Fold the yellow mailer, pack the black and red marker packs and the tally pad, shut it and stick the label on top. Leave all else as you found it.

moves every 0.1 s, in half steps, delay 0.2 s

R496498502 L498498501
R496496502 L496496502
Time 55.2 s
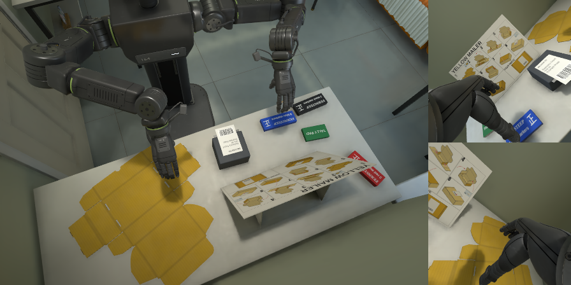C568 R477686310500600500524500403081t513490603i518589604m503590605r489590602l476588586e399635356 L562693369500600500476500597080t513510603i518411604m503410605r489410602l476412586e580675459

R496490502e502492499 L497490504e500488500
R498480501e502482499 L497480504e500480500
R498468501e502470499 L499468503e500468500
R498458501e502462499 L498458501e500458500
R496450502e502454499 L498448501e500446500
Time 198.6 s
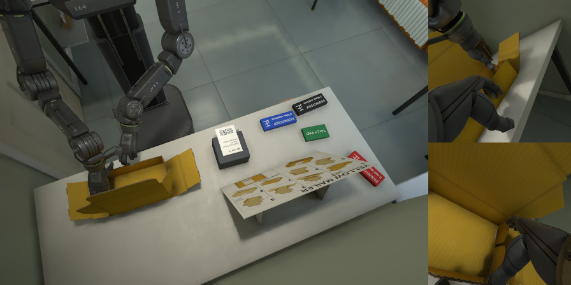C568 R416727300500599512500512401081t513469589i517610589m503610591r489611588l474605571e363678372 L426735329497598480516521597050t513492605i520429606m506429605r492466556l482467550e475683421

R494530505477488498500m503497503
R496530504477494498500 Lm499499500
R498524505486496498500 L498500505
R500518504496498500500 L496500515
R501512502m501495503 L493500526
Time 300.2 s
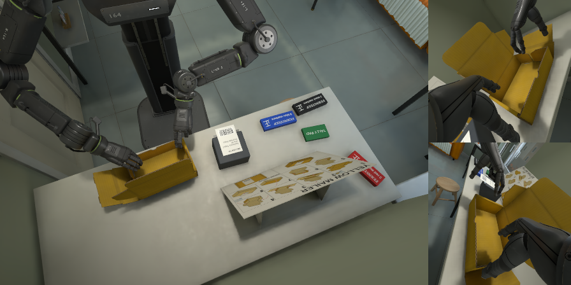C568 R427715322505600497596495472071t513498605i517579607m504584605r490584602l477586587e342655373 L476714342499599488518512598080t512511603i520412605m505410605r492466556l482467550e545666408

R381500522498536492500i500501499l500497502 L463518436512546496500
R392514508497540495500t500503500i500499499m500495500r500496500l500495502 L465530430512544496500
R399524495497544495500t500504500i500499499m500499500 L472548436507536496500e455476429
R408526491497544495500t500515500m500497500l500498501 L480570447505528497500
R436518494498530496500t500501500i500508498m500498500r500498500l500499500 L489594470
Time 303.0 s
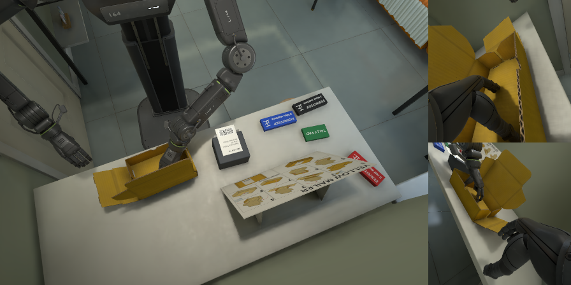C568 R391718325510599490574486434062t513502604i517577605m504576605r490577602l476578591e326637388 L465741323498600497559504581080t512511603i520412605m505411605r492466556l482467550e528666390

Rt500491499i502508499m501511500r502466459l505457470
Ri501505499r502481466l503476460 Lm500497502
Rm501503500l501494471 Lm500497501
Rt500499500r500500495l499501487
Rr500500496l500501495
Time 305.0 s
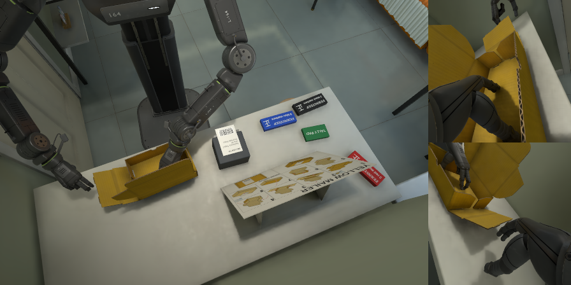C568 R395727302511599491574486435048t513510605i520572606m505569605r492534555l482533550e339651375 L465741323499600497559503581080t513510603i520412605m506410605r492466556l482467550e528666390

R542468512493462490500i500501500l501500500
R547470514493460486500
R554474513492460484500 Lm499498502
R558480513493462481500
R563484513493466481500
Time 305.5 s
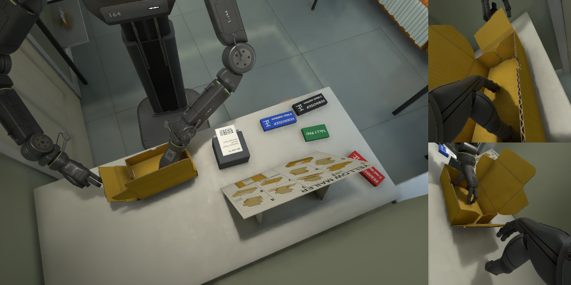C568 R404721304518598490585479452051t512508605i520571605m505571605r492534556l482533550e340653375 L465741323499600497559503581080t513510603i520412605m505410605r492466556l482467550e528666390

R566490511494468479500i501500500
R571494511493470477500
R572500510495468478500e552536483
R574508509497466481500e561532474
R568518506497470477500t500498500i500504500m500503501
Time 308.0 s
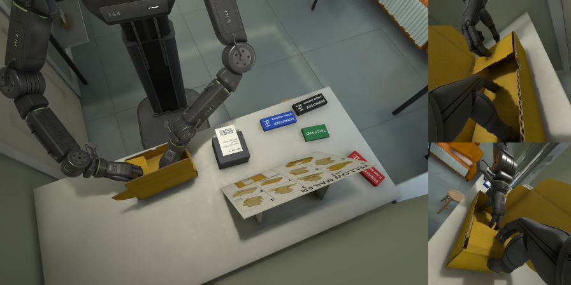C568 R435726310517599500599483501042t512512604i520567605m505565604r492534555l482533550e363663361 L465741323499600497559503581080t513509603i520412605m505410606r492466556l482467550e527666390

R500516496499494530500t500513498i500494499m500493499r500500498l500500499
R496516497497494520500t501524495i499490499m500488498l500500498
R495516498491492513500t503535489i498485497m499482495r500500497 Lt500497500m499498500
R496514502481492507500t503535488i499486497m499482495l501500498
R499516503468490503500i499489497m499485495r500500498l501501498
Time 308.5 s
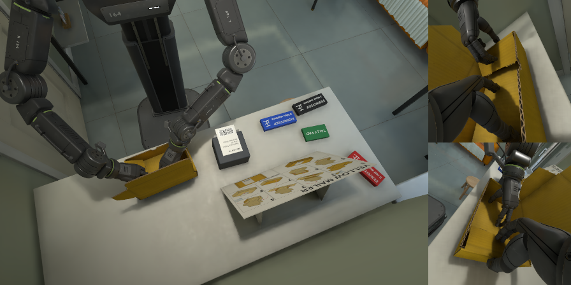C568 R436730310489599499599511505036t513515604i520561605m506566605r492534554l482533549e368658355 L465741323499600497559503581080t513509603i520412605m506411606r492466556l482467550e528666390

R502518504460490500500t502525491i500495499m500490497r500500498 Lm500498501
R504520504456490498500t502516496i500501501m500496500r500500498l500500498
R502520504462490497500t502515496i500502501m500498500r500500498l500500498
R500518500473492496500t503511497i500504501m500501501r500500498 Lt502497501
R499514498487496496500t504519494i500499500m500498500r500500498l500500498 Lm501499501
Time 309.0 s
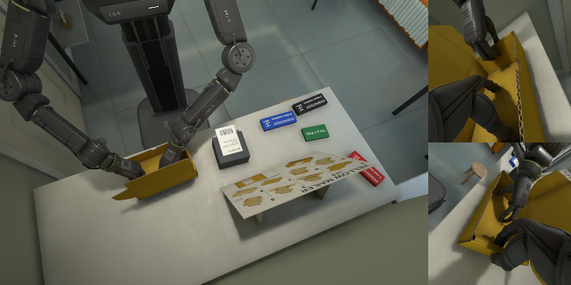C568 R434732310487595472598516509016t511523603i519550603m505554602r492534551l482534546e362659359 L465741323499600498559502581080t512508603i520412605m505409605r492466556l482467550e527666389

R498512496496498496500t505520494i500497499m500496500r500501498
R498510496500500496500t506528488i499491497m499491497l500501499
R497510495502500495500t506530486i499490496m499490496
R496510496t507533484i499486495m499485495r499501499
R496510496503502496500t507533485l500501499
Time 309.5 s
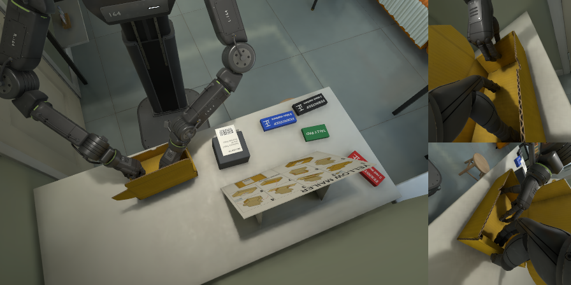C568 R434732309491593463598514511016t511525603i519552603m505555603r492534548l482534543e360659360 L465741323499600498559502581080t513509603i520412605m505410605r492466556l482467550e527666389

R495510494503502496500i498485495
R495510494503502496500r500501499
Lm500500502
R495512494502500499500
hold
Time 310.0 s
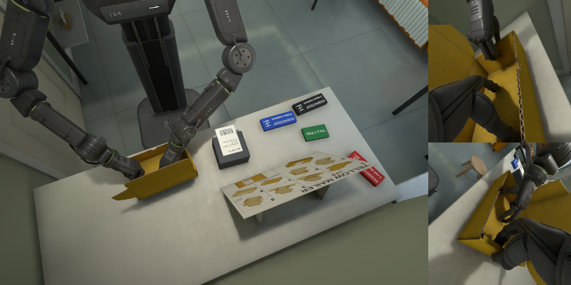C568 R433732309494593464599510511015t511526603i519552604m506556604r491536547l482536543e359659361 L465741323499600498559502581080t513508603i520412605m505409605r492466556l482467550e527666389

hold
Rt508531485i499484493
Lm500501501
hold
hold
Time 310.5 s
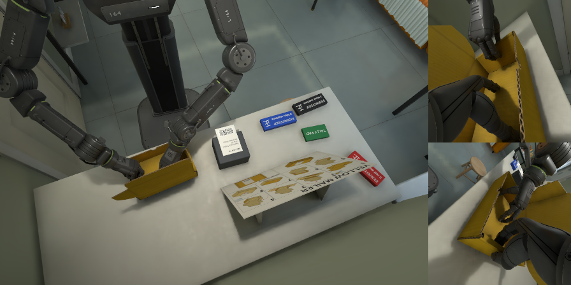C568 R433732309495593465599510511015t511526603i519552604m506556604r492536546l482536542e359659361 L465741323499600497559503581080t513508603i520412605m505409606r492466556l482467550e527666390

hold
Lm500501501
Rt508531485i496484493
hold
hold
Lm500502501
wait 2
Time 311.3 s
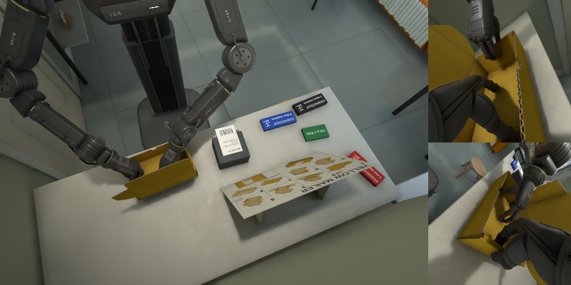C568 R433732309495593465599510512015t512526603i518551604m506555604r492536546l482536542e359659360 L465741323499600498559502581080t513508603i520412605m505410605r492466556l482467550e527666389

hold
Rt509531485
hold
hold
Lm500503502
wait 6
Rt510531485i499483492
Lm500504502
hold
hold
R496512497i495483491
hold
hold
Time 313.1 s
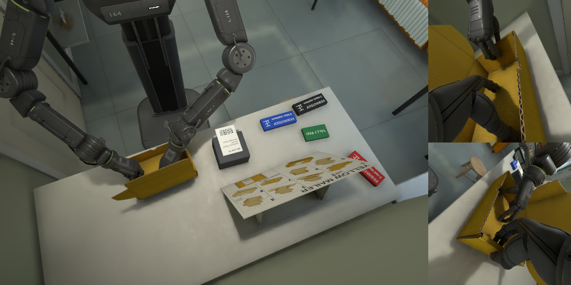C568 R433732309495593465599510511014t513526603i522551603m506555604r492536546l482536542e359659360 L465741323499600498559503581080t513509603i520412605m505410605r492466556l482467550e527666389

hold
R496510496510502488500
R492508493520502477500
R491504491526502467500
R491502491526502462500
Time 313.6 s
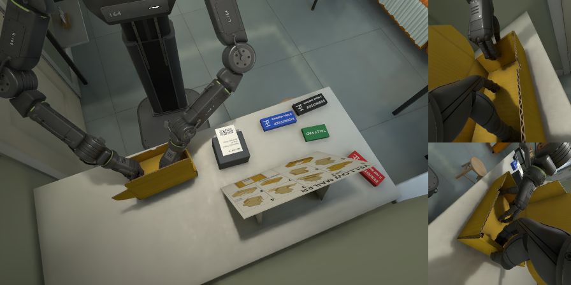C568 R433732309498594467599506512014t512526603i518551603m505555604r492536546l482536542e359659361 L465741323499600498559503581080t513509603i520412605m505410605r492466556l482467550e527666389

R494502492525502461500
R495500494524502463500t510527487i499483492m499485494
R498500496516502474500
R504498498508500485500t508525488i499483492m499485494
R504498498
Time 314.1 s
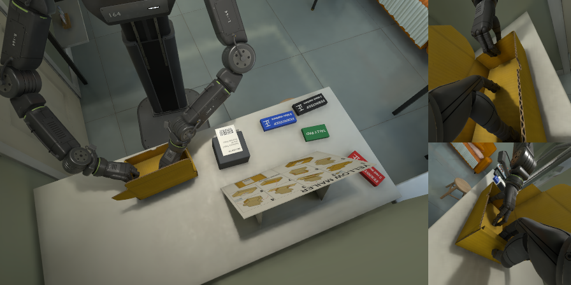C568 R432732308521596484598481510005t514532602i517548602m506552604r492536546l482536542e360663363 L465741323499600497559503581080t513509603i520412605m505411605r492466556l482467550e528666390

hold
hold
Rt507526487i496483491m498485492
Lm499502502
hold
Lm499501502
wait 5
Lm500500502
hold
Rt507525488i496483490 Lt500497500
hold
Lm499500501
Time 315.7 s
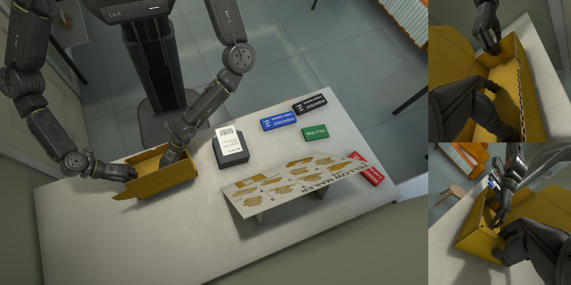C568 R432732308526596487596475510005t514531603i520546603m507551605r492536546l482536542e361664364 L465741323499600497559503581080t513509603i520412605m505411606r492466556l482467550e528666390

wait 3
R504502500498502510500
R507506501495500521500 Lm500500501
R507508501492500529500 Lt501497501
R507512501494500528500e502476477
R504516500496500522500
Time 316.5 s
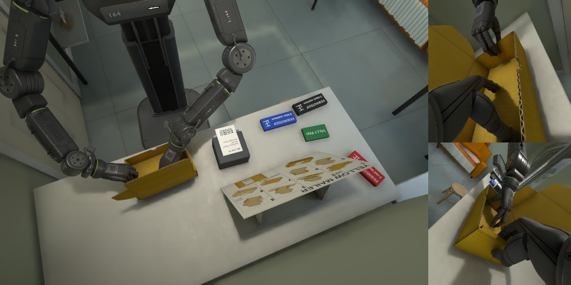C568 R432732308519597485598482510005t514531603i519546603m507551605r492536546l482536542e361662362 L465741323499600497559503581080t513509602i520412605m505410605r492466556l482467550e527666390

R504522500499500516500
R502528499500500513500
R502532499501500511500t503530483i498491496
hold
hold
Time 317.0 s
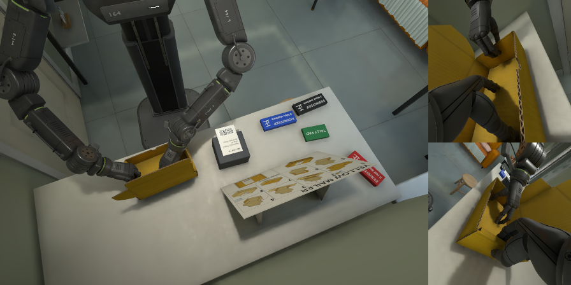C568 R432733308504598482599497511004t514530603i519545602m506549603r492536546l482536542e362658358 L465741323499600498559502581080t513508603i520412605m505410605r492466556l482467550e527665389

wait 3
Lt502499500m501502501
hold
Lt503499500
Lm501503502
hold
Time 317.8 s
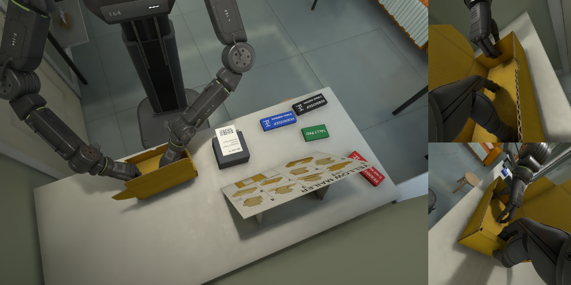C568 R432733308503598482599499511004t511531602i518545602m506549603r492536546l482536542e362658358 L465741323499600498559502581080t513507603i520412605m505409605r492466556l482467550e527666389

hold
hold
Lm501504502
hold
Lt503499501
hold
hold
Lm501504501
hold
hold
Lt503499500
hold
hold
Lt503498500m501505502
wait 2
R501514497
R499506498
R501502497t506529485i499492497m498488494
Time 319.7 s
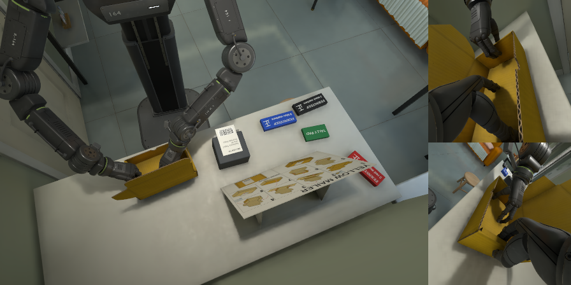C568 R432733308503598482599499511004t511531602i518545602m506549603r492536546l482536542e362658358 L465741323499600498559502581080t513508603i520412605m505409605r492466556l482467550e527665389

R501500497501500502500t504522491i499494498m498491496 Lm501506502
R501500497t501508497i500497499m500496498
Rt500500499i500499500m501499500
R501498497t500499500i500500499m501500500
R502490499t500499500i500501500m500501500
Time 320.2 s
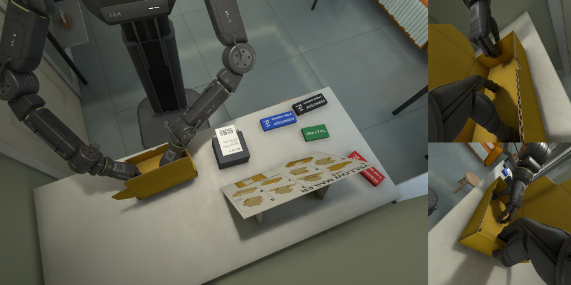C568 R432733308501598483599501511006t511529603i519546603m506550604r492536546l482536542e362658358 L465741323499600498559503581080t514509602i520412605m506410605r492466556l482467550e527666389

R500470500t500499500i500502500m500502500
R497450499502500499500t500499499i500503500m500503499
R486446498510494502500t500491500i500510501m500508500r500499503l500499503 Lm499505503
R475454499517486503500t501494501i501507502m500504501 Lm499504503
R465464497525480505500t501490501i501512502m499508501r500499506l501498505
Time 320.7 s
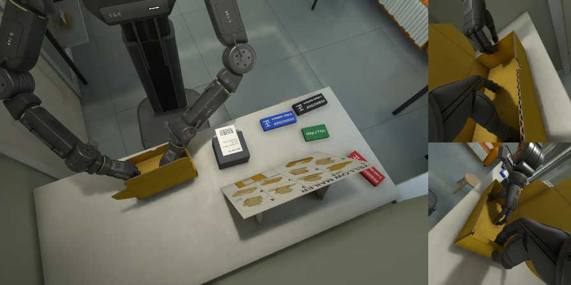C568 R432726308502599484599500512015t511525603i519552603m506555603r492536547l482535543e359655357 L465741323499600497559503581080t514509602i520412605m506411605r492466556l482467550e527666390

R463470498527478504500t501492501i501510501m499508501r500499504l500499503
R474480497521484503500i501507501r500500502
Rr500500502l500500501
R496498500i500501500l500500501 Lt501498501
hold
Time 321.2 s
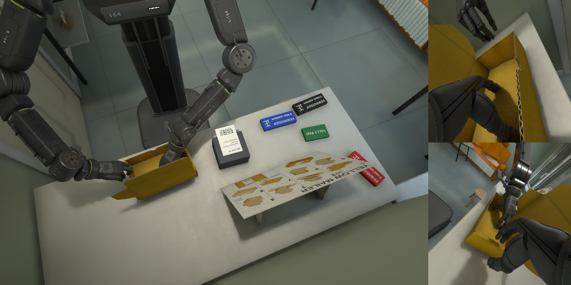C568 R425720309500600499597500524037t512514604i520565605m506565605r492534552l481534548e360652355 L465741323498600497559503581080t514508603i520412605m506411606r492466556l482467550e528666390

Rr500500502l501500501 Lm499503501
Lm499502501
Lt501497500
Rl500499501 Lm499501501
hold
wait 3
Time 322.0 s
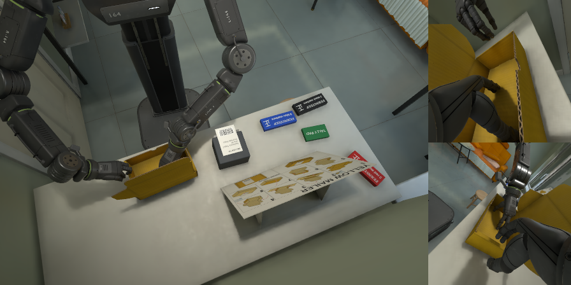C568 R425720309500600500597500524039t512514604i520565605m505565605r492534556l482532550e360652354 L465741323499600498559503581080t514508603i520412605m505411605r492466556l482467550e527666389

hold
hold
Lm499501502
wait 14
Lm499500502
hold
R500504500
Rt500503500i500497500m500497500 Lt500498501
R504506500t500505500i500496500m500496500
R510506502i500496500m500496500
R510510502t500501500i500499500m500499500
R508516503t501509498i500496499m500496499r500500499l500500499
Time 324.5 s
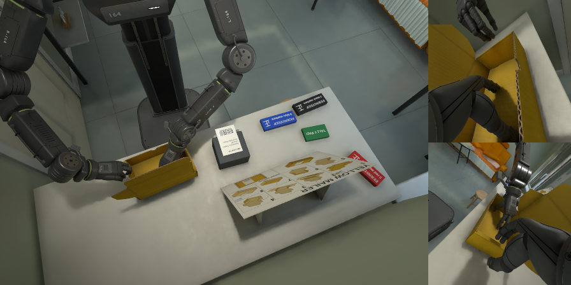C568 R425720309500600500597500524032t512517604i520562605m505562605r492534556l482532550e361652354 L465741323499600497559503581080t514508603i520412605m505411606r492466556l482467550e527666390

R503520501t500501500i500498500m500498500r500499500l501500500
R500520500t500507499i500497500m500497499 Lm500499501
R499520498t501517496i499492499m499492498r500500498l500501498
R500518500t500501500i500499500m500499500r500501500l500501500 Lm500498501
R497522499t500493502i500502501m500502502r500500501l500500501
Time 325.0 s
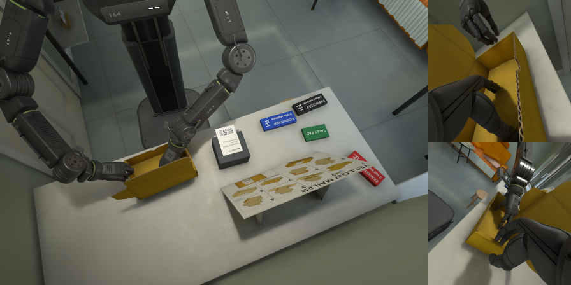C568 R427723309500600500597500524024t513522604i520559605m505559604r492533555l482532550e362654354 L465741323499600497559503581080t514508603i520412605m505411606r492466556l482467550e527666390

R497526499i501505502r500500501
Ri501506502m500503501
Ri501508503
R495526498t500499500i501509503m500505502
Ri501510503
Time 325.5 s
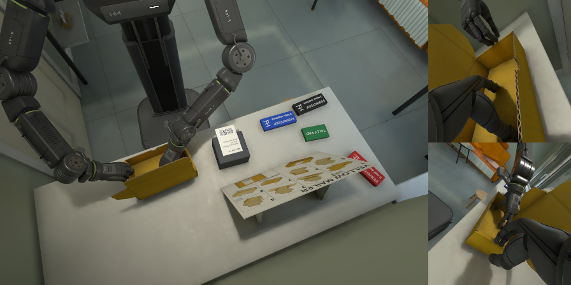C568 R427724309502600500597498524021t513521605i519554603m505556604r492534555l482533550e363654354 L465741323499600498559503581080t513507603i520412605m505410606r492466556l482467550e527665389

Ri501511504m500506502 Lm500500501
Ri501512504 Lm500501500
Ri501512503m500506502
Ri501513503 Lt502499500
Ri501513503 Lt502499500
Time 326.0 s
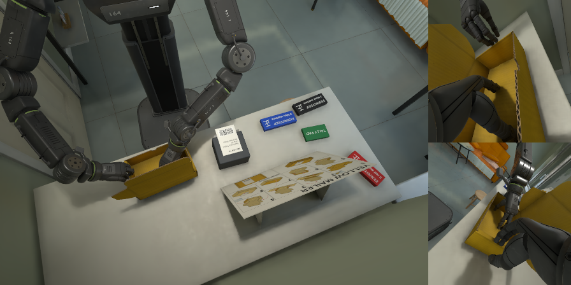C568 R427724309502600500597498524024t513520605i520555605m505558605r492534555l482533550e363654354 L465741323499600498559502581080t513507603i520412605m505410605r492466556l482467550e527665389

Ri501514503 Lm501501501
Ri501514502
Ri501515502
Ri501516502
hold
Ri501516502 Lm501502501
Ri501517502m501504501 Lt503499500
Lm502502502
Ri502518502m501503501 Lm502503502
Rm500503501
Ri502519501
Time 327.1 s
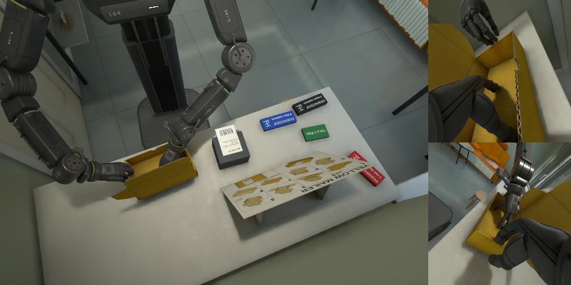C568 R426724309502600500597498524025t513520604i520557605m506560605r492534555l482533550e363654354 L465741323499600498559502581080t513507603i520412605m505409605r492466556l482467550e527665389

hold
Rm500502501
Ri501519502
Ri501519502 Lm501504502
Ri501520502
hold
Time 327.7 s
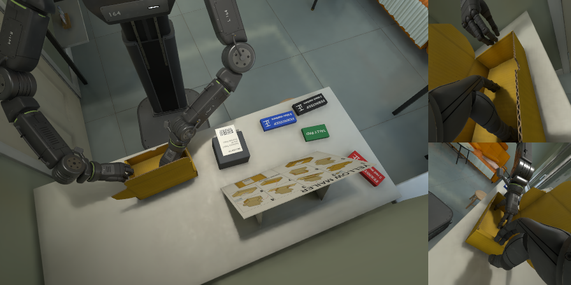C568 R426724309502600500597498524026t513520604i520558605m505560605r492534555l482533550e363654354 L465741323499600498559502581080t514507603i520412605m505410605r492466556l482467550e527665389

Rm500501501
hold
hold
Lm501504502
hold
hold
hold
Rm500501501 Lm501505502
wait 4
Rm500501501
hold
hold
hold
Rm500501500
Ri502520502
hold
hold
R498518501t500496500i501524501m500504500e501496497 Lm501506501
R496508500t500497500m500502500
R495500498t500493500i501530499m500506500
R495492498499498503500t500499500i502525499m500501500
R496492496499492503500t500494500i501522496m500505500
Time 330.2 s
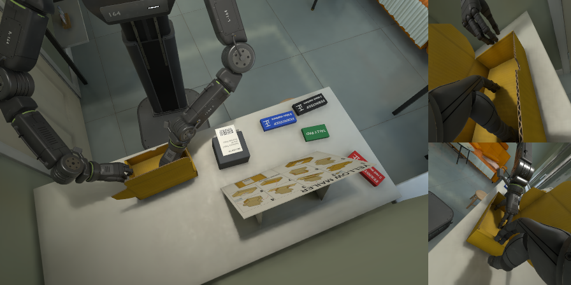C568 R425723309501600500597499524032t513517605i519561606m505562606r492534555l482533550e362653354 L465741323499600498559502581080t514508602i520412605m506411605r492466556l482467550e527665389

R491490491499488503500t500493500i499494500m500507500
R490496489498486501500t500488500i499493501m500512500 Lm499504503
R491498491500486500500t500490500m500510500
R495500494500490500500t500493500i500498500
hold
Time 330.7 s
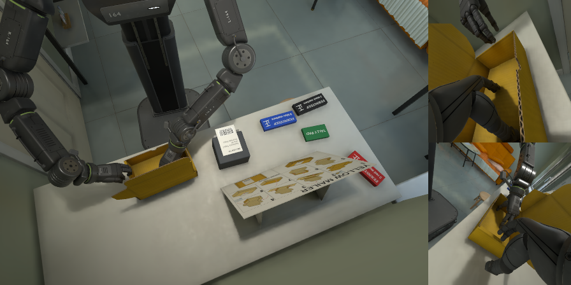C568 R424722307500600500595500531057t513506605i520578606m505573606r492534555l482533550e363652353 L465741323499600498559502581080t515508603i520412605m506411605r492466556l482467550e527665389

R499508498
R500512500 Lt501498501m499504502
R500516500
R500516500 Lm499503502
R500516500
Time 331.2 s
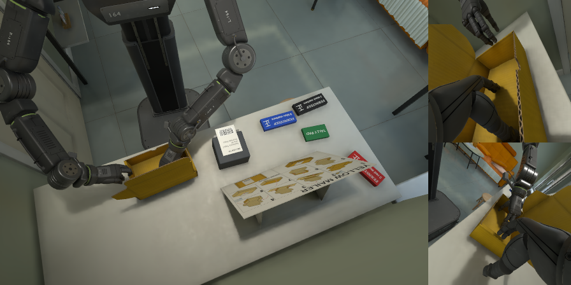C568 R423723307500600500594500534063t513501605i520577605m506577605r492534555l482533550e365653353 L465741323499600497559503581080t514509603i520412605m506411605r492466556l482467550e527665390

R500520500
R500524500 Lt501498500
R498526501
Rm499500502
R497522499 Lm500503501
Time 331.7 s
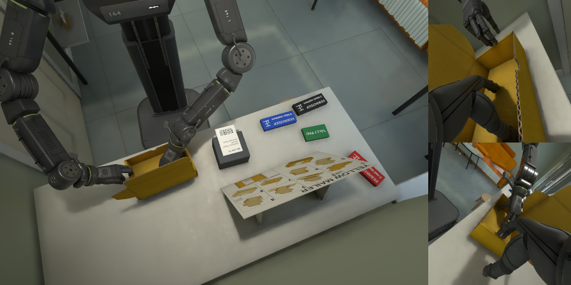C568 R424724307502600500594498534063t513501605i520577605m506577603r492534555l482533550e366654353 L465741323499600497559503581080t514507603i520412605m505410606r492466556l482467550e527665389

Rm499501503
hold
Rm499501504
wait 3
Rm498501504
hold
Ri499500500m498502504 Lm501504502
hold
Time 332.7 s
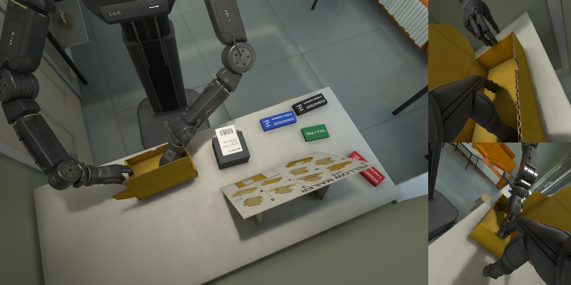C568 R423724307504600500594497534063t512501605i519577605m505577605r492534555l482533550e366654353 L465741323499600498559502581080t513507603i520412605m505410605r492466556l482467550e527665389

Ri500501500 Lt502499501
Ri501500500
hold
Lt502499500m501504502
R499524498500500509500m498503504
hold
Lt502499500
Lm501505501
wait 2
Rm499504502
hold
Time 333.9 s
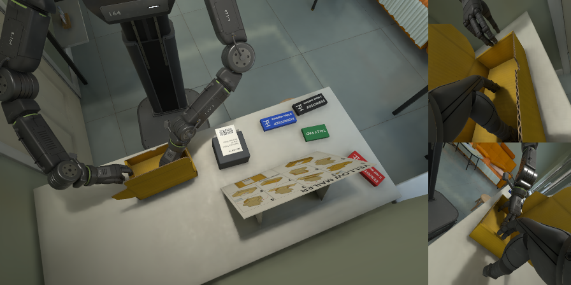C568 R423724307504600500594497535063t512501605i520577605m505577606r492534555l482533550e366654353 L465741323499600498559502581080t514507603i520412605m505410605r492466556l482467550e527665389

R500522500500502509500t500504500i500496500m500498501
R502512504500506509500t500508500i499496500m500496500l500500499
R504502504500510509500t501518499i499491500m500490499r500500498l500500498
R505492506499512507500t502531495i499484499m499483498 Lm500505502
R505482506500512504500t502529493i499483498m499481497r500500497l501500498
R505474509499512503500t502524492i499480497m500483497l501501498
R499474503500516500500t501512495i499489498l501500499
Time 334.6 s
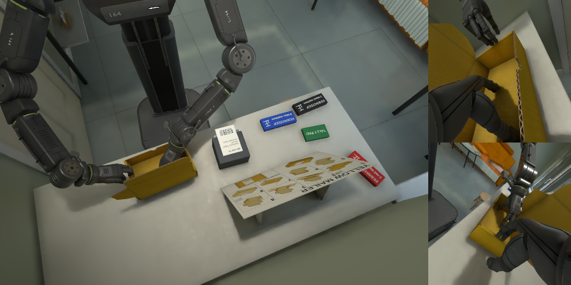C568 R424724307501600500595499531036t513520604i520569605m505568604r492534554l482533548e364653353 L465741323499600498559502581080t515508603i520412605m506411605r492466556l482467550e527665389

R484480490503526496500t499493503i500502501m500502502r500500501l500500501
R469486478505538493500t498479507i501510502m500509503r500500502
R459488472505544493500t498469506i501518502m500517503l500500502
R458490470505544493500t499484503i501506501m500505502r500500502e465488515 Lm499504503
R458490470505544493500t499489501i501506500m500506501l500500502e467486514
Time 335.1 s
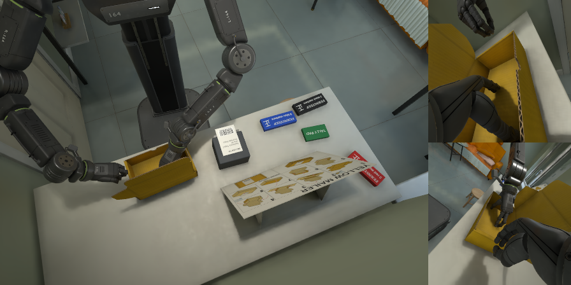C568 R421719306503600501599497511019t514527602i519559605m505559604r492534554l482533548e356651357 L465741323499600498559502581080t514508603i520412605m506411605r492466556l482467550e527665389

R458490470505544493500t500498500i501500500m500501500
R458490470505546493500t500493500i500506500m500507500 Lm499503502
R461490468507544492500t500497500i500502500m500502500
R466492463507540492500t500492500i500507500m500507500
R484496446509526491500t500489500i500511500m500510500 Lt501498501
